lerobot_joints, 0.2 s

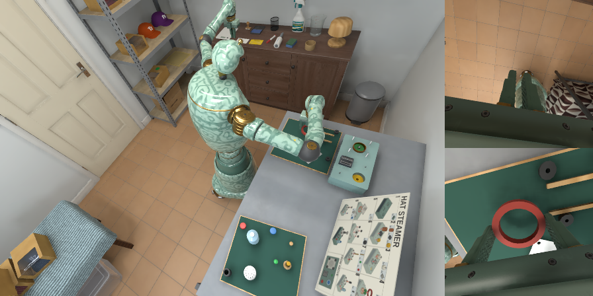R joints 83 57 -81 114 -134 109 -18, 441 -259 60, 0 0 -100, 64 -77 0, 79. L joints 89 85 -55 70 144 -154 -94, 364 660 233, -1 0 -100, 62 -78 -1, 11. Torso joints 318. Base. Camera -110 -863 1072, 4 58 -81, 92 -34 -19
{"right_j1.pos": 83.0, "right_j2.pos": 56.6, "right_j3.pos": -81.1, "right_j4.pos": 114.4, "right_j5.pos": -134.1, "right_j6.pos": 109.3, "right_j7.pos": -17.7, "right_grip.pos": 72, "left_j1.pos": 89.4, "left_j2.pos": 84.8, "left_j3.pos": -54.9, "left_j4.pos": 69.5, "left_j5.pos": 143.9, "left_j6.pos": -153.9, "left_j7.pos": -94.5, "left_grip.pos": 10, "t1.pos": 318.4, "forward.pos": 0.0, "left.pos": 0.0, "turn_left.pos": 0.0}

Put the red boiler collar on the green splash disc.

{"right_j1.pos": 88.1, "right_j2.pos": 58.8, "right_j3.pos": -81.0, "right_j4.pos": 109.8, "right_j5.pos": -131.4, "right_j6.pos": 112.6, "right_j7.pos": -26.0, "right_grip.pos": 67, "left_j1.pos": 89.4, "left_j2.pos": 84.8, "left_j3.pos": -54.9, "left_j4.pos": 69.6, "left_j5.pos": 143.9, "left_j6.pos": -153.9, "left_j7.pos": -94.4, "left_grip.pos": 10, "t1.pos": 318.5, "forward.pos": -0.1, "left.pos": 0.0, "turn_left.pos": 0.0}
